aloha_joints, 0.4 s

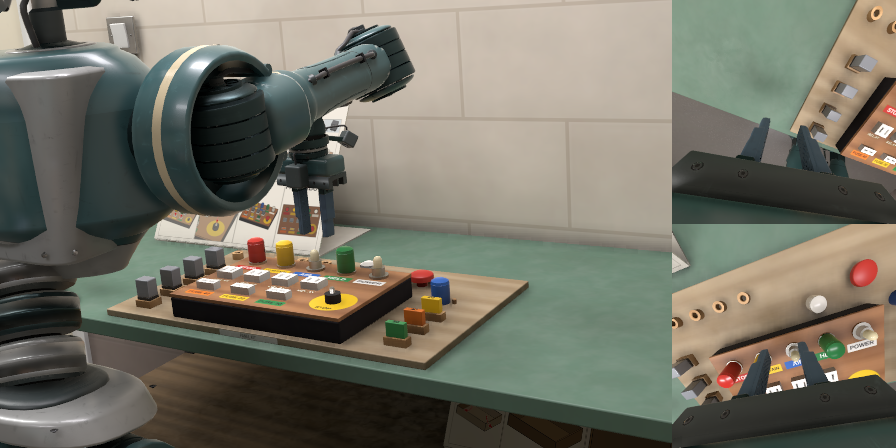R joints 97 3 -111 66 -75 74 -116, 523 11 115, 1 -1 -100, -8 -100 1, 39. L joints 68 76 -65 116 87 -96 50, 384 350 163, -1 0 -100, 18 -98 0, 39. Torso joints 374. Base. Camera -730 -902 530, 79 55 -26, 55 -83 -9
[1.184, 1.318, -1.128, 2.028, 1.521, -1.675, 0.868, 0.35, 1.692, 0.057, -1.940, 1.158, -1.314, 1.296, -2.016, 0.35, 0.374, 0.000, 0.000, 0.000]

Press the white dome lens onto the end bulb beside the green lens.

[1.183, 1.319, -1.128, 2.028, 1.521, -1.675, 0.867, 0.35, 1.622, 0.158, -1.963, 1.085, -1.347, 1.260, -2.177, 0.35, 0.374, 0.000, 0.000, 0.000]
